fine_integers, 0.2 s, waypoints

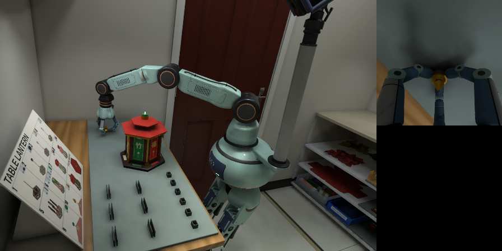R 564 -394 17, 1 -1 -100, -57 82 -1, 26, tips 0 -21 133, 18 11 133, -18 11 133. Base. Camera 664 823 626, -40 -82 -40, -92 38 13
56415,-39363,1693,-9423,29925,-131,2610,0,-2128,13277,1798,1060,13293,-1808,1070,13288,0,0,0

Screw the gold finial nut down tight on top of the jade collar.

56414,-39358,1669,-9424,29927,-128,1023,0,-1736,12927,1096,649,12749,-1106,659,12745,0,-19,0
